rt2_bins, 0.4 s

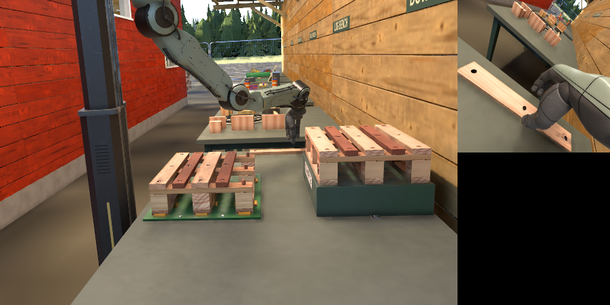R 640 418 72, 0 0 -100, 12 99 0, 66, tips 19 14 149, 27 99 150, 5 99 150, -17 100 146. Base. Camera 128 -1466 459, 11 97 -22, 99 -12 -5

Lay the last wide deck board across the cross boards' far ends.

0 128 128 115 128 128 128 108 128 128 128 128 128 128 128 128 128 128 128 128 128 128 128
